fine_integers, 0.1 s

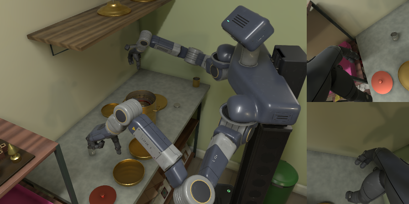R 572 -504 230, 0 -1 -100, 65 -76 0, 65, tips 15 7 124, 24 87 126, 6 87 125, -10 40 66, -22 39 59. L 539 264 289, 0 0 -100, -97 25 0, 87, tips 15 4 125, 24 -98 126, 6 -98 125, -10 -40 66, -21 -39 60. Base. Camera 279 904 970, 10 -81 -58, -99 -12 -1
57221,-50439,22979,29446,10772,-89,6484,1522,702,12444,2428,8669,12555,592,8704,12542,-999,3999,6566,-2161,3937,5939,53860,26403,28933,19256,-24794,4,8730,1504,409,12463,2401,-9826,12584,639,-9816,12545,-954,-4011,6622,-2142,-3908,5959,0,0,0

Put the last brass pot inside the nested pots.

57243,-50403,22927,29437,10788,-92,6475,1542,727,12446,2426,8651,12555,588,8686,12539,-1001,4003,6582,-2145,3966,5906,53893,26382,28921,19251,-24788,11,8750,1510,496,12497,2407,-9831,12582,635,-9835,12545,-961,-4042,6558,-2124,-3916,5986,-55,105,-29
